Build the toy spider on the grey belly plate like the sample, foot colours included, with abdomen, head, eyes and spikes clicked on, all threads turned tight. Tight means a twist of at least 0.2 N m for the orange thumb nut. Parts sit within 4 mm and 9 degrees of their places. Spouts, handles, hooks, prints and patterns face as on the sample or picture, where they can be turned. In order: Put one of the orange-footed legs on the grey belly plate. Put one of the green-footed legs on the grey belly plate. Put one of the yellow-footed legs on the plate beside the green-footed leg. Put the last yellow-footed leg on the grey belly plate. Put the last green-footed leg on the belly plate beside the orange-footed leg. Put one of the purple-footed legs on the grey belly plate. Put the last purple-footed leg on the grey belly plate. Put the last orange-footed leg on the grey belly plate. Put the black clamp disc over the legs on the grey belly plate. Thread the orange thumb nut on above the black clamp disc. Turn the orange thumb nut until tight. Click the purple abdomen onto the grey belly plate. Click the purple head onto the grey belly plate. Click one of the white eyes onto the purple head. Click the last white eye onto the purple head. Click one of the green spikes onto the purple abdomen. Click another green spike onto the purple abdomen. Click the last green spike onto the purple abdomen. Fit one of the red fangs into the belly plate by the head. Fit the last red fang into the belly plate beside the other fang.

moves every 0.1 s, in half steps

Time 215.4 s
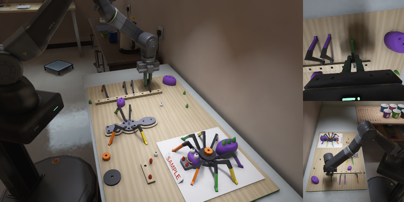C535 R497634481500600500594500534007e436510458

hold
hold
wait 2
R498480498
R498458496500498498500
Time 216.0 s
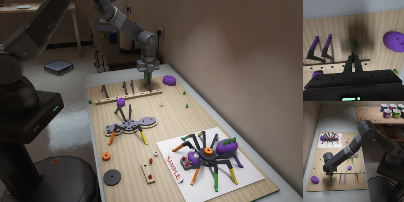C535 R498632480500600500594500534007e436509457

R495432480500492498500
R490416461500486500500
R484426433500478502500
R481452411500470500500
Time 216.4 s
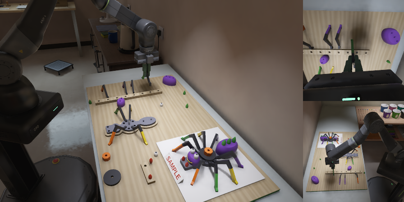C535 R495616469500600500588500547007e429498449

R480478397500464500500
R478492393498462500500
R478498391498464500500
R478498391500464500500
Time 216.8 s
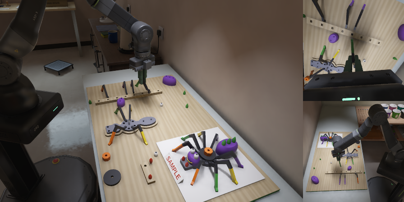C535 R491615446500600500572500569007e427491437

R478498391500462500500
R478500393498462500500
R478498393498462500500
R478498393498462500500
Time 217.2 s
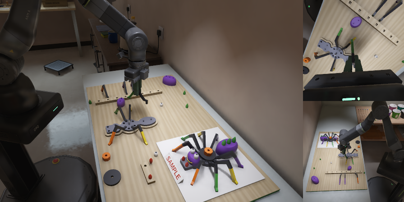C535 R487615422500600500549500587007e425487425

R476498391498464500500
R476498391500464500500
R478498393500462500500
R480498397498462500500
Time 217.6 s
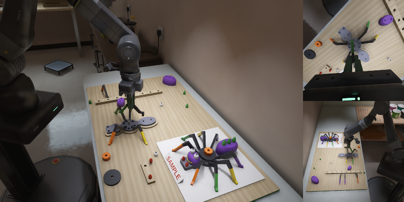C535 R482615398500600501522499598007e424485413

R481500413498468500500
R484500433498476500500
R490498461498486500500
R495498484500486500500
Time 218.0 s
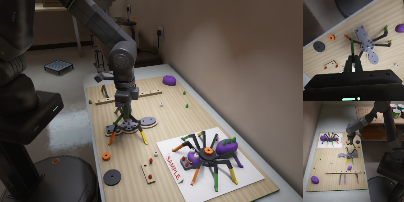C535 R479615385500600500506500600007e424485406

R498498496500452500500
R500498500500414500500
R498498502500396500500
R498498502500392500500
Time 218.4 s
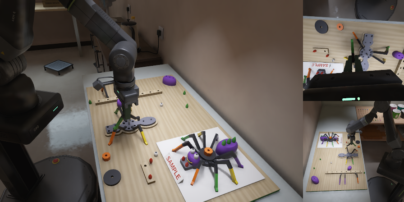C535 R480615385500600500444500583007e424485405

R498498500500392500500
R498500500500392500500
R498500500500392498500
R498500500500400498500
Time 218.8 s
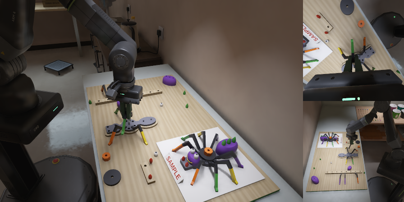C535 R480615385500600500401500515007e424485405

R498510500500438500500
R498526500
R500546500
R498560500
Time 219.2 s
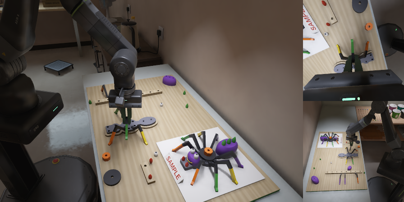C535 R480623385500600500400500498007e429488405

R498552500
R498534500
R496514500
hold
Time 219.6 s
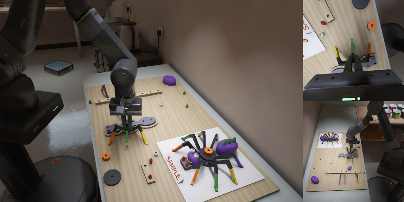C535 R479629385500600500400500498007e434492405

R498498500
R500500500500498500500
hold
hold
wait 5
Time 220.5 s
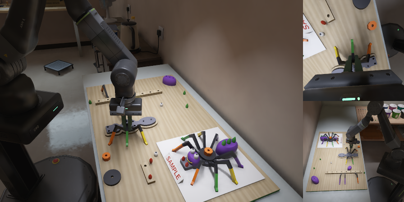C535 R480630385500600500400500497007e435492405

R498502500
R498506500
R498508500
R498510500
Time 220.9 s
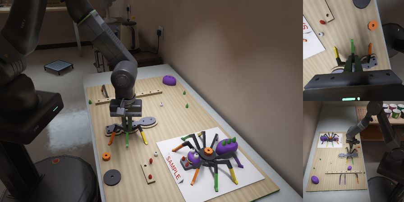C535 R480631385500600500400500497007e435493405

R498510500
R498506500
R498502500
hold
R498500500
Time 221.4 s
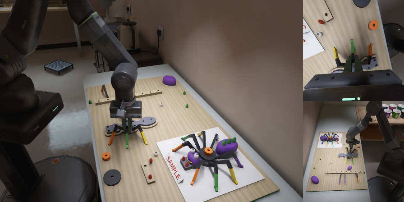C535 R480633385500600500400500497007e437494404

hold
R498500500
R498506500
R498512500500500500510
R498508500
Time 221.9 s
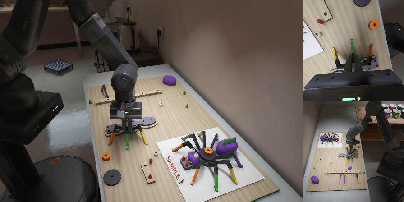C535 R480634385500600500400500497007e438495404

hold
hold
hold
hold
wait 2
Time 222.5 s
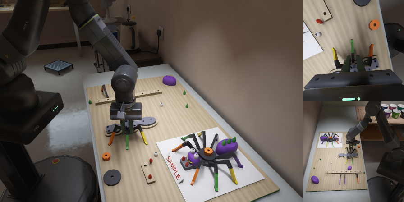C535 R480635385500600500400500497017e438495404

R498482500
R498462500
R498450500
R498448502
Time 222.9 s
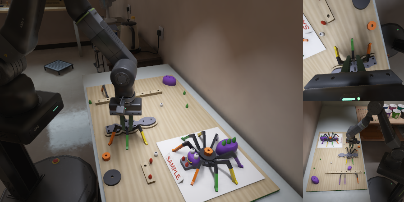C535 R480628385500600500400500497017e433491405

R497466516
R494486532500498500500
R489496561502494500500
R487498587502490500504
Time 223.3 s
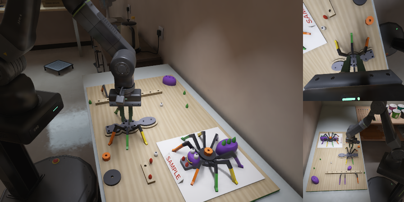C535 R479623393500600501400500495017e429488409

R484500601502490500500
R482500607502490500500
R484498607502488500500
R484498607502488502500
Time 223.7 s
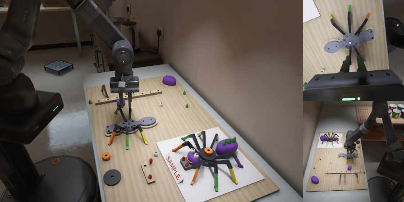C535 R475623416500600501401500486021e426487422

R484500607502490502500
R482500607504490500500
R482498607504490500500
R482498607504490500500
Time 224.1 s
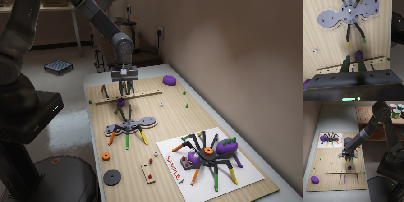C535 R472623440499600502402500479021e422487434

R484500607504488500500
R484498605502488500500
R485498597502490500500
R487498585504492500500
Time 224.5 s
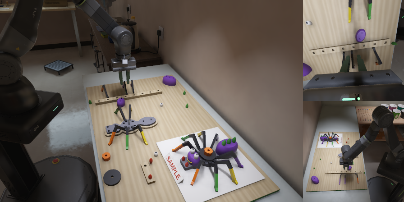C535 R469623464499600503404500470021e418489446

R489498557
R494498528502498500500
R497500510
hold
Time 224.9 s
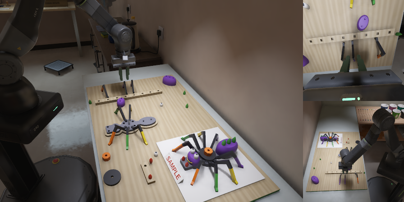C535 R467623472499600504405500468021e417490450

R500498498
hold
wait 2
R500498498
R500498498500498500500
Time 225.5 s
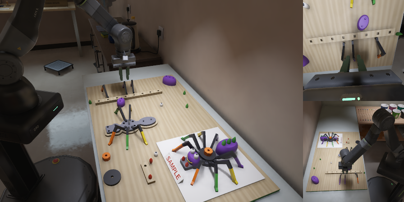C535 R467623472499600505405500468021e417490450

hold
R500500498500500500500
hold
R498498498
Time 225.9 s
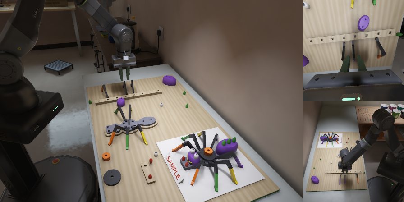C535 R468623472499600505405500468021e417490450

R498504498
R500516496
R500530496
R500540498
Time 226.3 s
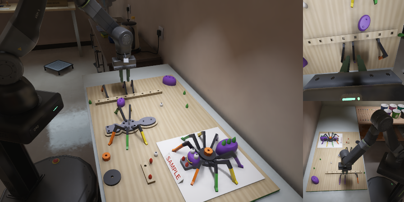C535 R468627472498600505405500468021e420492451

R498542500
R498534498
R498520498
hold
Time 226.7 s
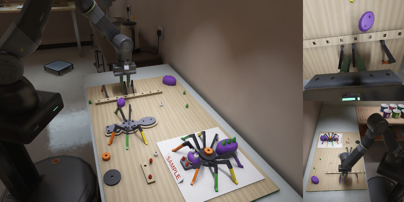C535 R468635472498600505405500468021e424496454

hold
R498498498500500500479
hold
hold
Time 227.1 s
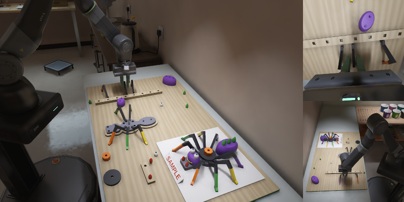C535 R468635472498600504405500468008e424496455

hold
hold
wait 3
R500482500
R500460496500502500500
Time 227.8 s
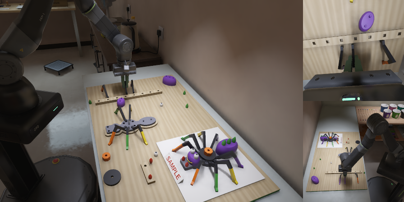C535 R468634472498600504405500468007e423496454

R503430482500508500500
R510412465500516500500
R517424445498526500500
R524448427498534502500
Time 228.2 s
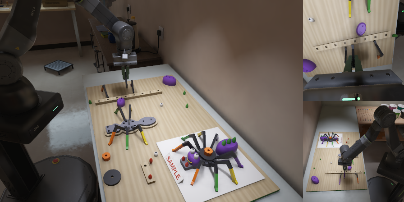C535 R470617465499600504402500480007e416486444

R528474418498536502500
R528492418496538500500
R528498418496538500500
R528498418496538500500
